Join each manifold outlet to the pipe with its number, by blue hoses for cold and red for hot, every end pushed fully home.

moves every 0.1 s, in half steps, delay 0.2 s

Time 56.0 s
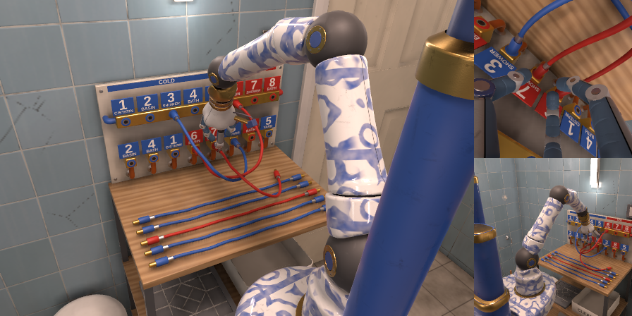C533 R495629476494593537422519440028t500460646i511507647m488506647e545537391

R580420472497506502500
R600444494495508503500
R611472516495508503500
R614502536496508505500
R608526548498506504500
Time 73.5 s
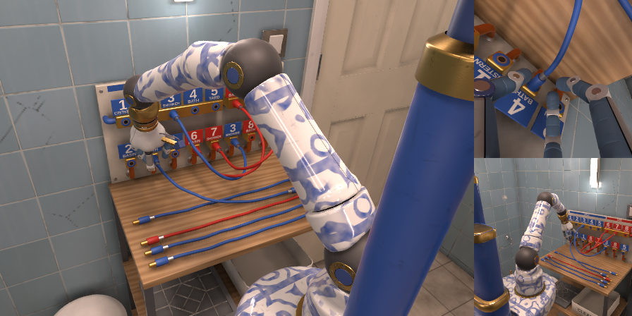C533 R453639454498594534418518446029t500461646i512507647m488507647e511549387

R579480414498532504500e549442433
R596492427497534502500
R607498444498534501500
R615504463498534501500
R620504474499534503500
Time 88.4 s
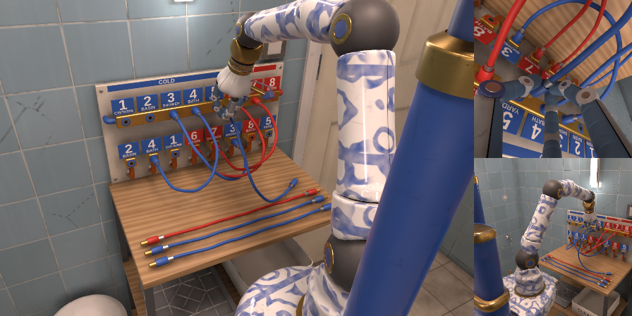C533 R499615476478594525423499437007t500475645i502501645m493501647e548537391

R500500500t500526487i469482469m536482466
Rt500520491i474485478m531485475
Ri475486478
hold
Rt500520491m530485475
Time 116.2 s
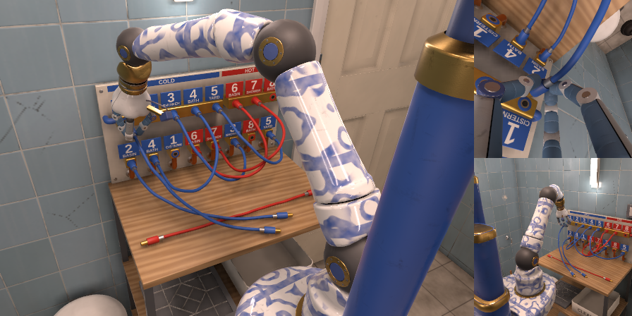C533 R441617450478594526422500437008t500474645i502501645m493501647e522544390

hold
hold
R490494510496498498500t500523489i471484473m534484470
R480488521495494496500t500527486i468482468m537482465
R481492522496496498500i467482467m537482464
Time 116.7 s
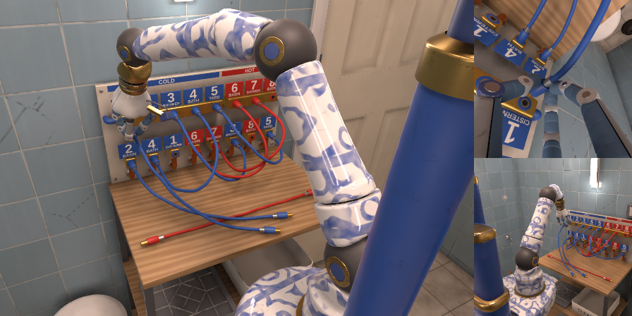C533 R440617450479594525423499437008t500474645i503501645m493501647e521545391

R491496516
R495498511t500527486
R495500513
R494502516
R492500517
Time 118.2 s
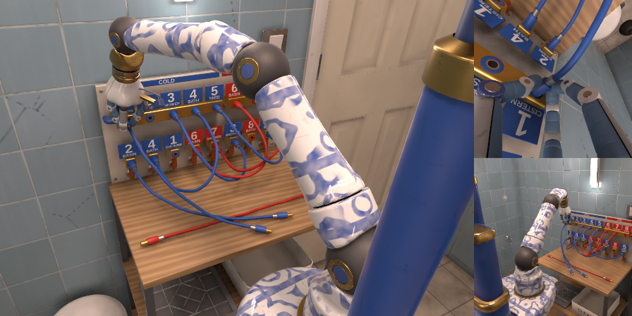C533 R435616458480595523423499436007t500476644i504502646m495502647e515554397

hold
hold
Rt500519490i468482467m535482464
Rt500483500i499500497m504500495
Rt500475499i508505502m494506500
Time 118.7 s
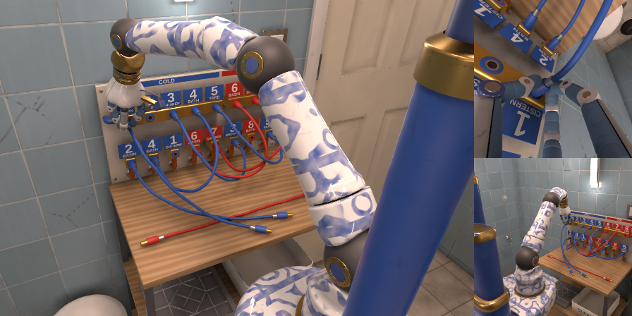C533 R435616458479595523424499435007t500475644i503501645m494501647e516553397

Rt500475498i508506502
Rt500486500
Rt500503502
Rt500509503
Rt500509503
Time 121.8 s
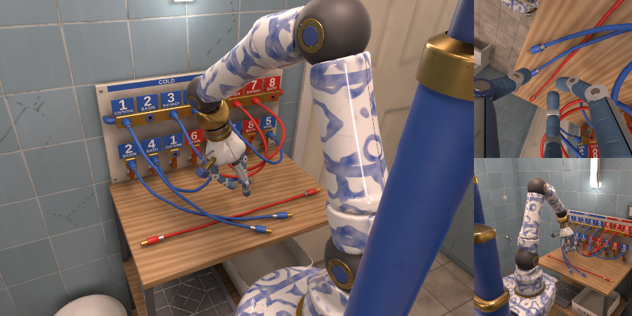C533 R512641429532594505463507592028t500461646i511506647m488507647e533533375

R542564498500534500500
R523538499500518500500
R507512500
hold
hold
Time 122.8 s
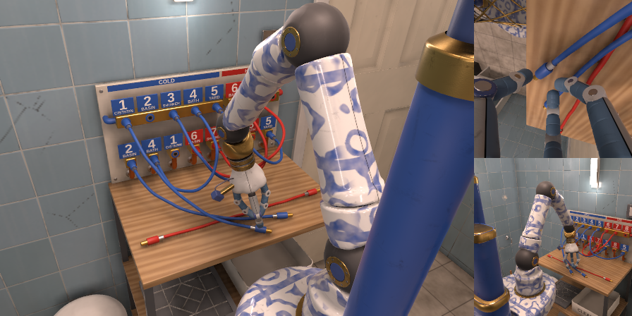C533 R522662427525597497485507599019t500465646i507504647m492505647e531537385

R498524497t500505500
R497512499t500505500
Rt500505500m503499499
Rt500505500
R500496500500498500500t500505498i493497496m509496495
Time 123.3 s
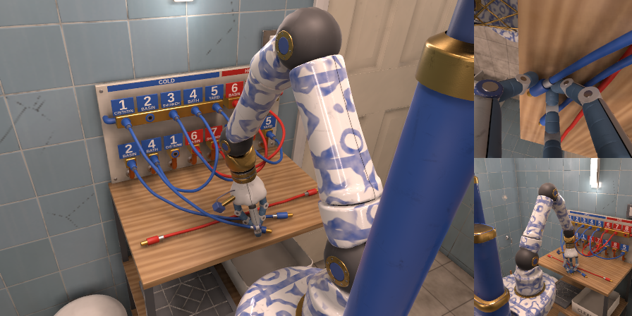C533 R521667427524597497484507599013t500471647i505502647m493503648e530539387

R494468499498490501500t500516493i479489484m524488483
R488438496497478499500t500526487i469482471m534482469
R477428491495460496500t500521490i473485477m529485476
R465432488492446496500t500523489i470484474m531483472
R453440484491440494500t500525487i468483470m533482468
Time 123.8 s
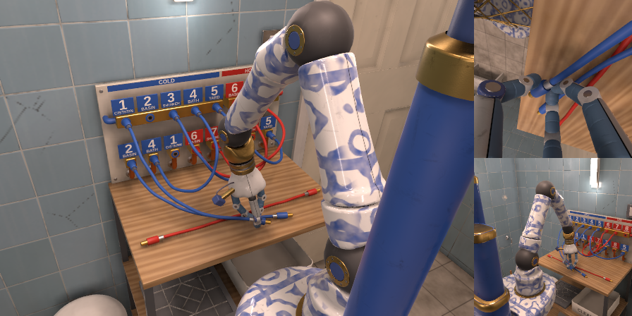C533 R517654425525597500462510592008t500474645i505501646m495502647e533535381

R445446480491438494500t500528485i465482465m536481463
R437450478492438491500
R435452479493438490500
R430456483494438492500
R426458488494440492500
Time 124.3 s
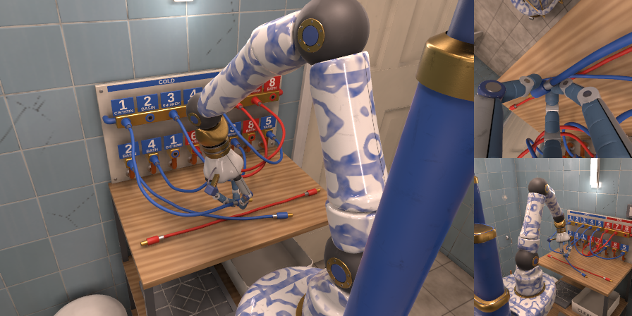C533 R503642421529595508422519560008t500475645i504501646m495502647e533532373

R421462498496440491500
R419466509498440489500
R419470524499438491500
R419478538500438490500
R421494551502440492500
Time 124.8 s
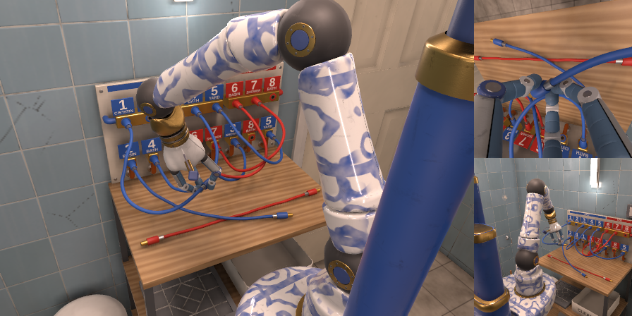C533 R482631422529593521404528508008t500475645i504501646m495502647e527534374

R424512566504440492500
R441532584504440492500
R460550598505442494500
R489564607507448495500
R513568605505458497500
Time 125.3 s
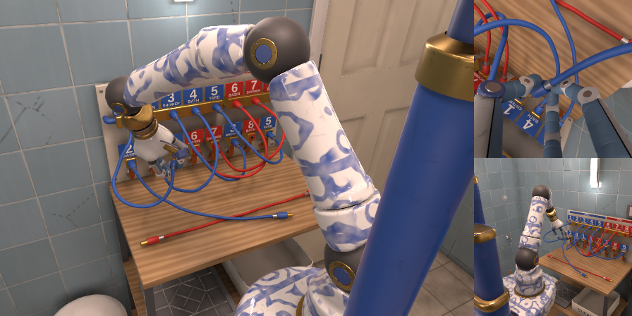C533 R464638445519590539420537453008t500475645i504501646m495502647e517544385

R529560592504472499500
R530548572503486501500
R521528541503494501500
R509510516
Rt500525487i468483469m534482467
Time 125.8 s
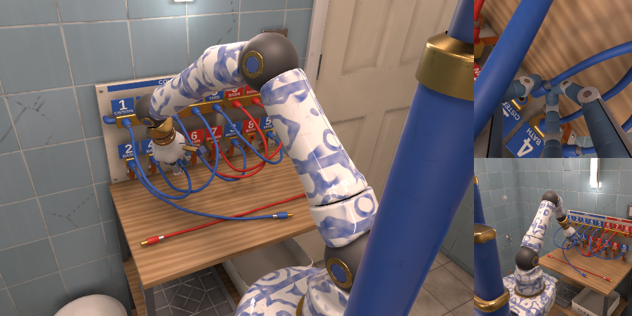C533 R469650463514589543431540440008t500475645i504501646m495502647e517551396

Rt500519491i473486477m528485476
R498500501501500502500t500522489i470484473m531483471
R492500510508498504500t500526487i467482468m535481466
R486500522512498507500t500527486i466482467m535481465
R489500522508498504500
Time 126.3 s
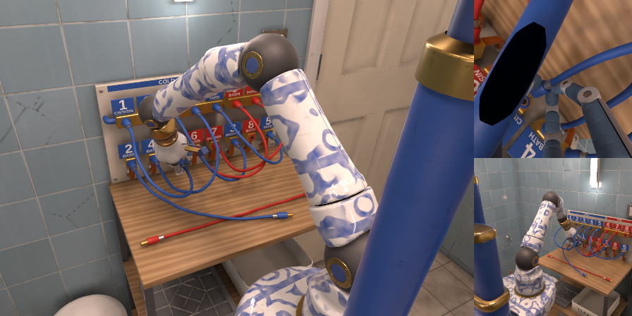C533 R468650465512588546430540441008t500475645i504501646m494502647e516551396

R491500516i466482466
R495498513503500501500
R495498513
R493498515
R492498517
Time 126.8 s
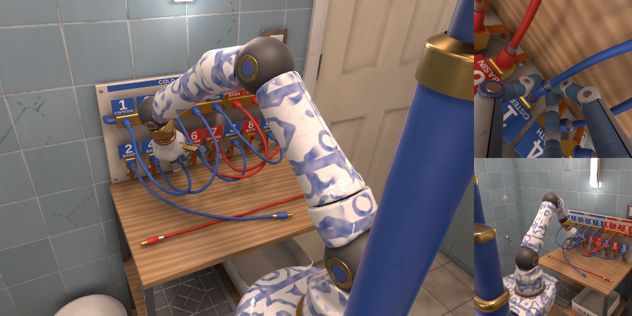C533 R466650470510586550430542442008t500475645i504501646m495502647e515553397

R490498521t500530483i463480460m538479458
R490500524t500534479i460478453m541477451
R488498528t500537476i458477446m542476445
R484500533
R486500529
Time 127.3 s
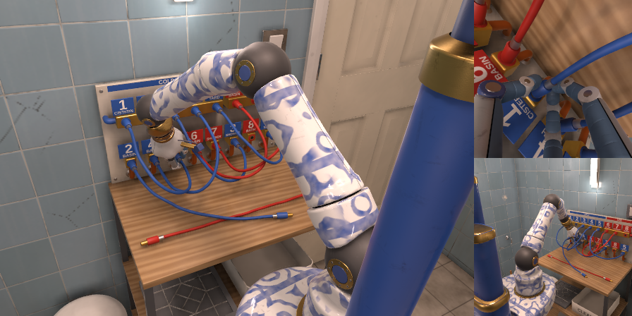C533 R464650473511586549430542442007t500476644i506502646m497503646e514556399

Rt500535477
R493500512
R498500501e511492502
R502500496e511492502
R504500495e506494498
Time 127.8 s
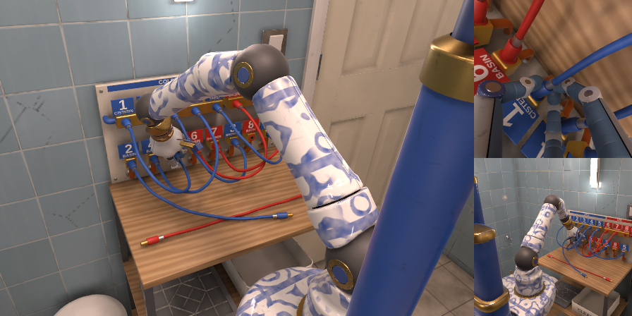C533 R464650473511586550429542443007t500477644i506502646m497503646e514556399

hold
Rt500533479i459477450m540476449
Rt500534479
Rt500535477i458477446m542476445
Rt500519490i467482467m532481466
Rt500483499i499501497m501499496
Rt500475499i507505501m492504500
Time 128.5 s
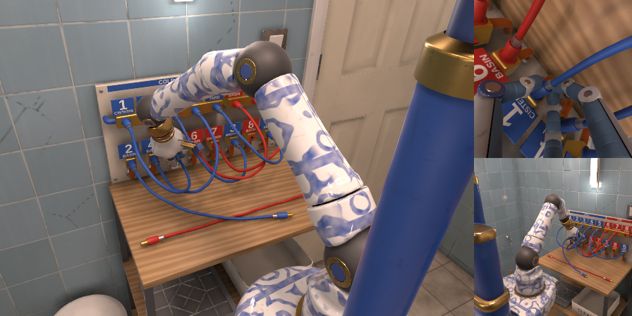C533 R464650472510586550430542442007t500475644i505501646m496502646e515555399

R503498498t500475498
Rt500486501i505505502
Rt500504502m497502501
Rt500509503
Rt500509502
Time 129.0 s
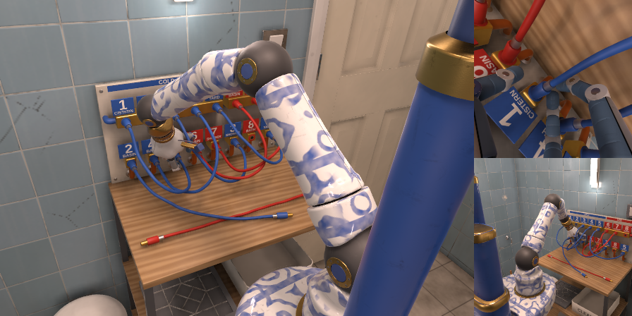C533 R465650472510586550430542442032t500454644i511507647m488506646e515555399

Rt500504502
hold
hold
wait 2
R494478470498506501500
R490454439497514502500
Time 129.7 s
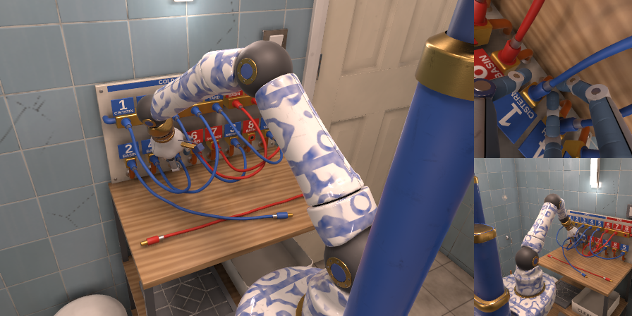C533 R465650472510586550430542442028t500461647i511507647m488507646e515555399

R494434417496528505500
R505426412495540506500
R521422413496548508500
R539420415496550508500
R557422424496550508500
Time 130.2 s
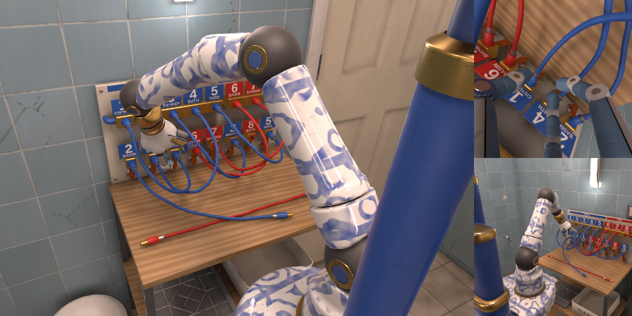C533 R465634452518588544414536463028t500461647i511507647m488507647e518544387

R574426438494548509500
R589434449497550509500
R602442457498550508500
R608452463498550508500
R614464468498550508500
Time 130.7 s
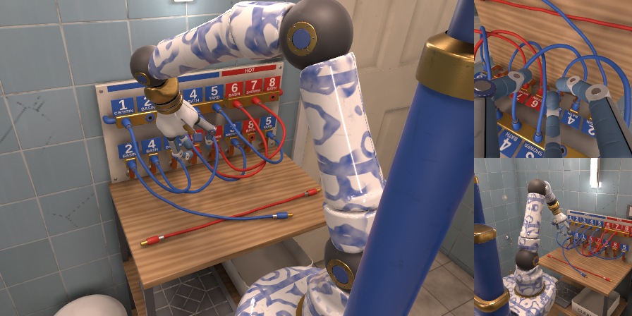C533 R489614434527591531404525508028t500461647i511507647m488507647e533531371

R618486475500550507500
R620512484503550508500
R605546505503550508500
R589576524503548508500
R572598538505548507500
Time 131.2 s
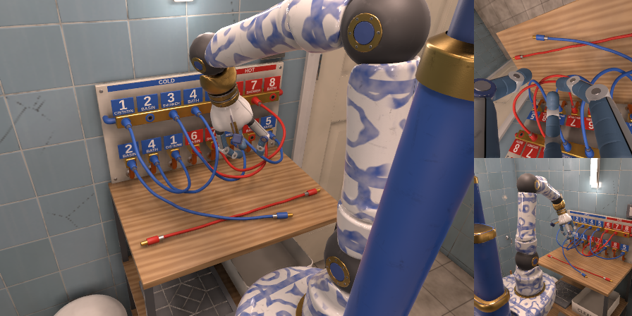C533 R516615429530593521413517546028t500461647i511507647m488507647e546526359

R557606541507550507500
R548610538507548507500
R541610532506544505500
R532596522508536504500
R522578514507526503500
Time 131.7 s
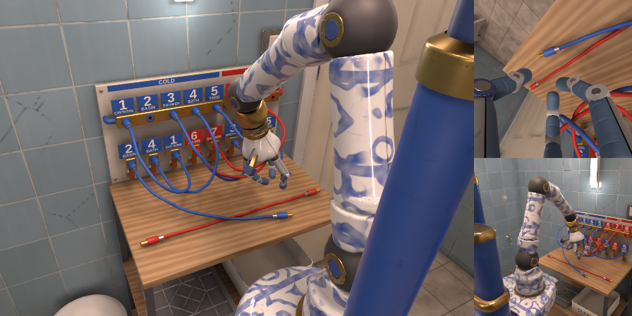C533 R531644439531594512441510580028t500461647i511507647m488507647e540531377

R512544507504512502500
hold
hold
R500498500
R500504500500500500500t500503500i498498500m502499500
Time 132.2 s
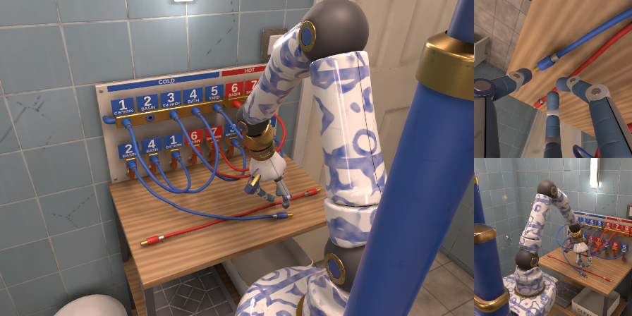C533 R535654441531594511451506587028t500461647i511507647m488507647e537535384

R502520499t500505500i496497500m504498500
R502540496t500505500
R502550496t500505500i495498500m505498500
R502548496t500505500i495498500m505497500
R502538496t500505500i496498500
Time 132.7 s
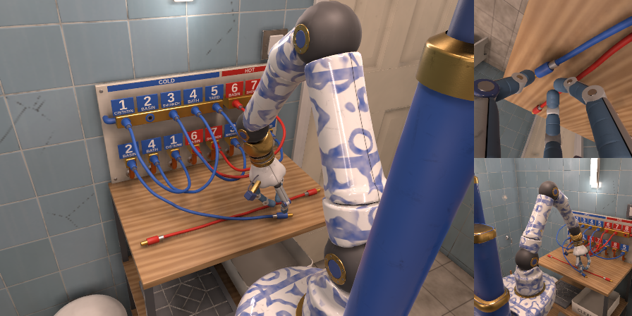C533 R535662440532594511451506587019t500466647i508504647m492505647e535538388

R501526497t500505500m504498500
R499514498t500505500m504498499
Rt500506498i493496496m510496494
Rt500517493i480489485m525487482
R502500499500498500500t500527486i469482471m536481467
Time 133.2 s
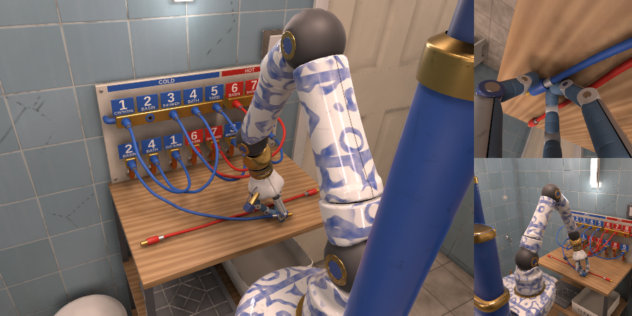C533 R535667440531594511451506587011t500472647i503502646m492503648e532540391

R497470495500490500500t500530484i467481466m539480462
R490436492500480500500t500527486i468482469m537482466
R478414486503462501500t500521490i475486478m531486475
R465412485503446501500t500523489i472485475m533484472
R454414483501440502500t500526487i469483471m536483467
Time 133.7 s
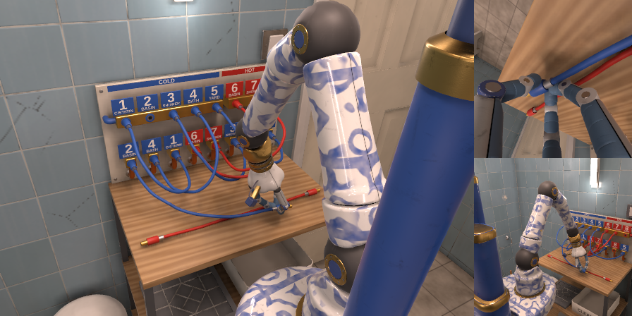C533 R531654438528594519433505574008t500474645i502501645m493501647e537534381

R447420483500440500500t500529484i467482466m539481462
R438420484500438500500
R431424487501438502500
R424426489501440502500
R416428494501438502500
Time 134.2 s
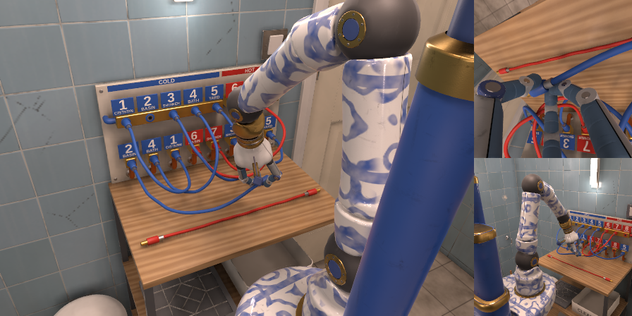C533 R517634434514594531405503531007t500475645i502501645m493501647e546527361

R407430503499438503500
R400434510499440503500
R394444519499442503500
R389456530499444503500
R387468543499448503500
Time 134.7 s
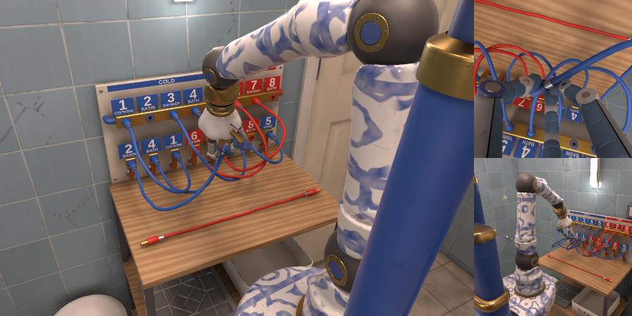C533 R487615437492594533404502471007t500475645i502501645m493501647e546527359

R389482554499454503500
R395500562499462503500
R405516570501470504500
R429528563502482503500
R455532550501492502500
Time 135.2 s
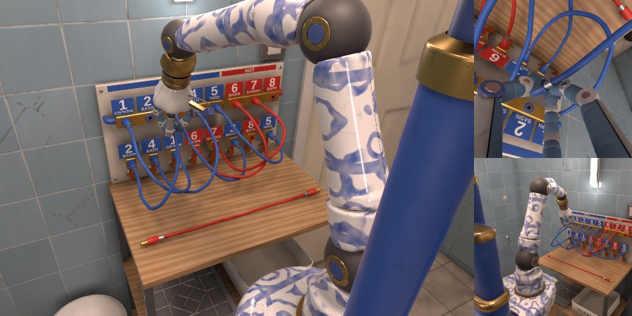C533 R459613452480594526421500439007t500475645i502501645m493501647e532535380

R477522530501496502500
R493510512t500526487i469482470m537482466
Rt500523489i472484474m534484471
Rt500520491i475486479m530486476
hold
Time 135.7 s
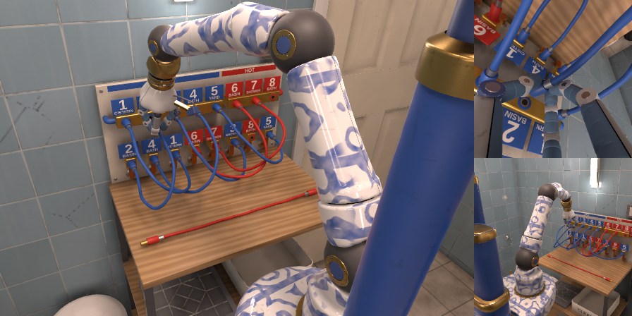C533 R455617457479594526423500437008t500475645i502501645m493501647e527540388

hold
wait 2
R492496510500490500500t500524488i471484473m534483470
R485492517501482502500t500527486i468482468m537482465
R486494519t500528485i468482467m538481463
R492498513500496500500
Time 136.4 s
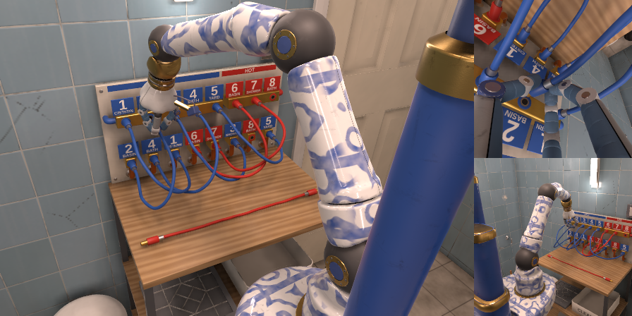C533 R454616458477594526426500433008t500474645i502501645m493501647e527541390

R493498512
R495500513i468482467
R494500516
R494498519
R491500523t500531482i464480460m541479456
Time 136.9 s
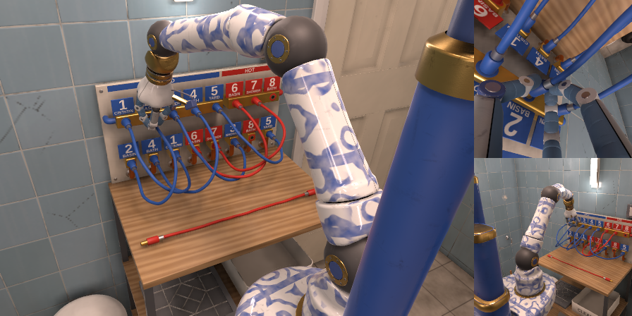C533 R451616462476594524428500430007t500475645i502501645m493501647e525544393

R490502524t500535479i462478454m543478450
R488500528t500537475i459477447m545476443
R485502535
hold
Rt500536477
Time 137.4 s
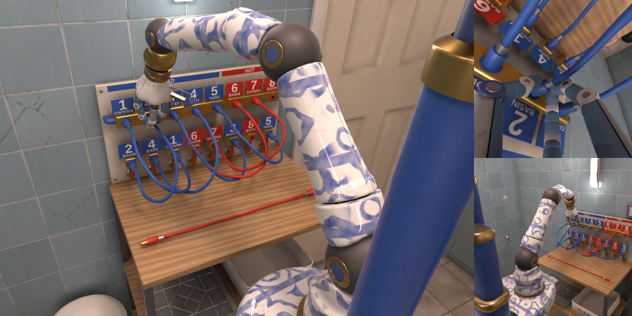C533 R450616465477594524428500431007t500476644i503502645m494502647e523548396

R495500513i458475446
R499500503
R502500499
R502500496
hold
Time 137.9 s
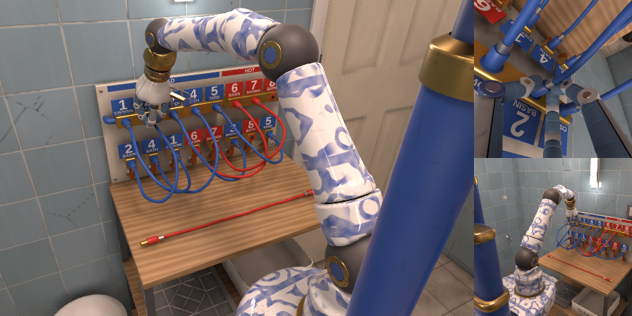C533 R450616465476594524428500431006t500476644i503502645m494502647e524546395

Rt500534479i461477451m544477447
Rt500535478i461477450m544477446
Rt500536477i460476447m545476443
Rt500520489i469482467m536481463
Rt500484500i500500497m505499495
Rt500475499i510505502m495505500
Rt500475498i509506502m495506500
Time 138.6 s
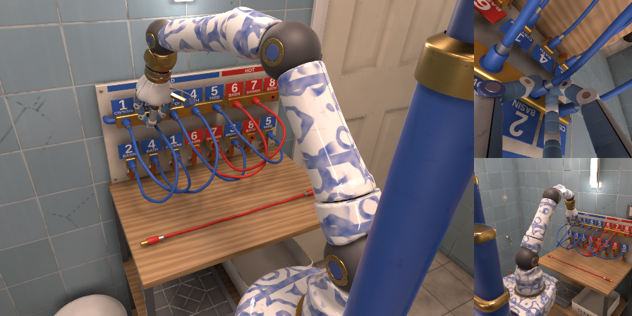C533 R450616464476594525428500430007t500475644i502501645m493501647e524545394

Rt500486500
Rt500503502
Rt500510503m499501500
hold
Rt500505501
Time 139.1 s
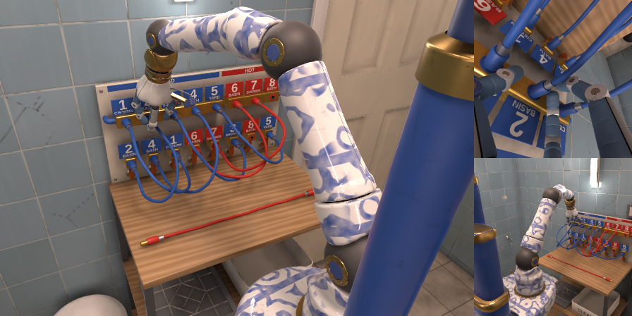C533 R450616464476594525428500430031t500456645i511506647m488507647e524545394

hold
Rt500500501
hold
hold
R510470490500504500500
R526440482500510500500
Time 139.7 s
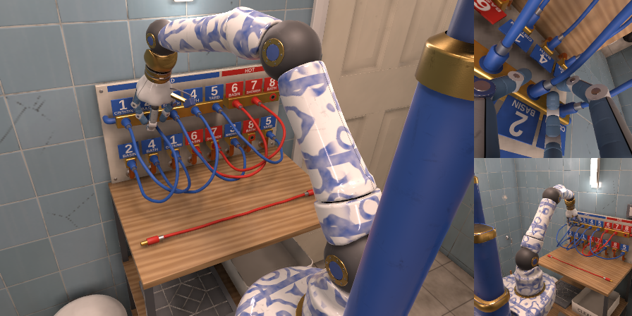C533 R450616464476594525428500430029t500460647i511506647m488507647e524545394

R558428482500522500500
R587438489499534498500
R608456494499540498500
R620480498501540497500
R625500499501542497500
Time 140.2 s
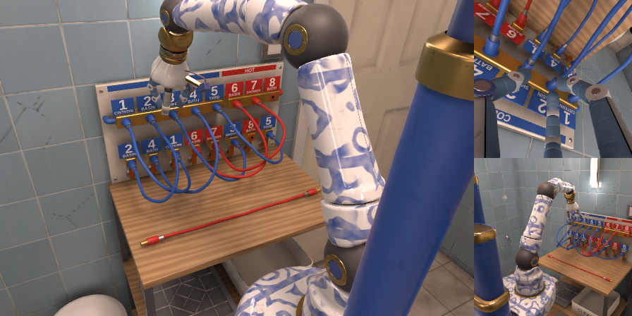C533 R468601461482594530414500449029t500460647i511506647m488507647e534535382

R624512497499542498500
R623524496499542498500
R622534494498542497500
R619540494498542497500
R618544495499542498500
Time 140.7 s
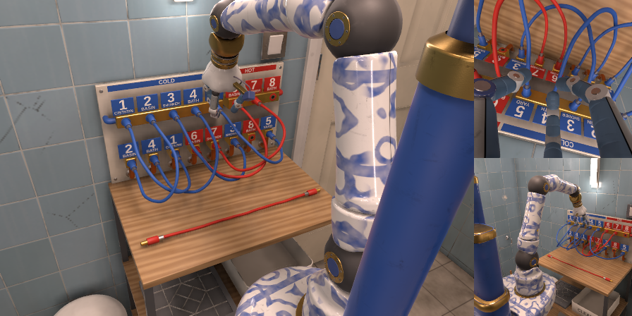C533 R505606460497594534401501489029t500460647i511506647m488507647e544529370

R616548496499542498500
R614552497498542497500
R611558499498542497500
R609564503501542497500
R601574509501542497500
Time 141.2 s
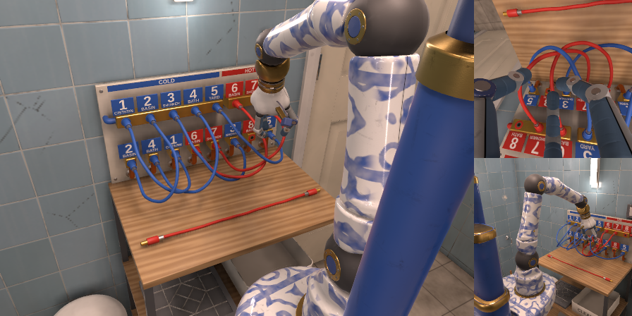C533 R536621459511594532404502528029t500460647i511506647m488507647e549528367

R589586514499542498500
R572600521499540498500
R557608524499540498500
R536600524500532500500
R519582521502522499500
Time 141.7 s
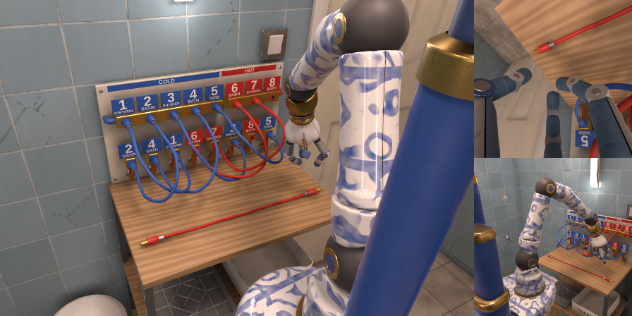C533 R556643463522594525419503559029t500460647i511506647m488507647e547533383

R508546512502512499500
R501516504
hold
hold
hold
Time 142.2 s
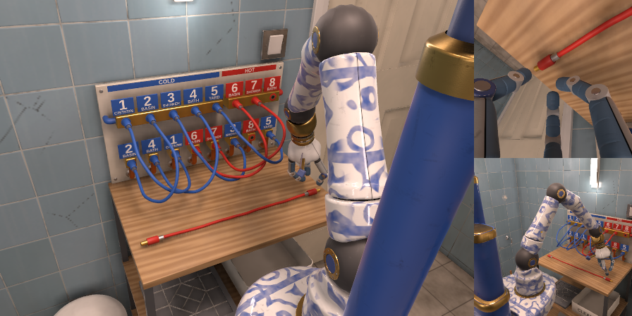C533 R559655465525594523426503567029t500460647i511506647m488507647e544539393

hold
R501520497t500505500i496498500m505497500
R502540496
R502550496t500505500i495497500
R502548496t500506500i495497500m505497500
R502538496t500505500i495497500m504497500
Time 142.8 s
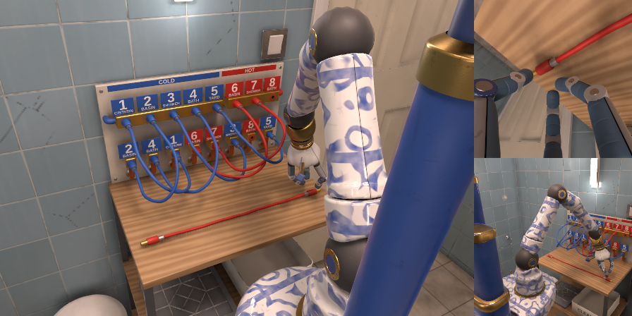C533 R559660465525594523426503567021t500465647i509505647m492505647e542541396

R501526497t500506500
R500512500t500506500
Rt500501500m505499498
Rt500512495i486492490m520491487
R504502502t500523489i474485477m533484473
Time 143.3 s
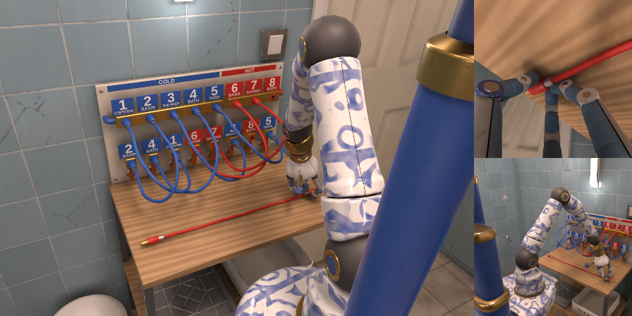C533 R559667464525594523426503567012t500471647i503502646m491502649e541544399

R509476503501494502500t500531483i466481464m540480460
R515446507502486503500t500530484i466481465
R518428509506468505500t500524488i471484473m534483469
R518428516508454509500t500520491i475486478m531485475
R518434529511448512500t500522490i473485476m532484472
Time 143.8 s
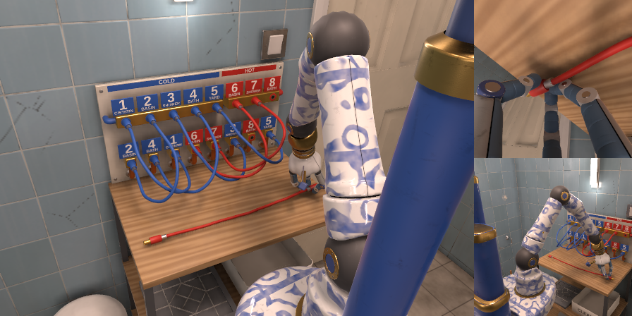C533 R561660465521594526421501561008t500474645i503501645m493501647e548539393

R514438541509446513500t500525488i470484472m535483468
R510444554507444514500t500528486i467482468m538481464
R507450563507444514500t500529484i466481465m539481461
R495454571506446515500t500529485
R480460574504446517500
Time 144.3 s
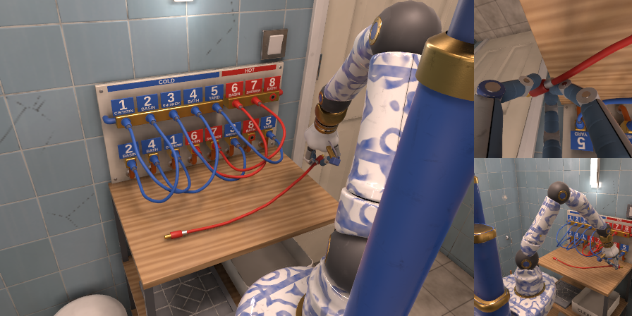C533 R564643476495593537402488516008t500474645i502501645m493501648e572537388

R461466575502444518500
R444474570502446518500
R421496554500448517500
R403518532499450516500
R401542507499456513500
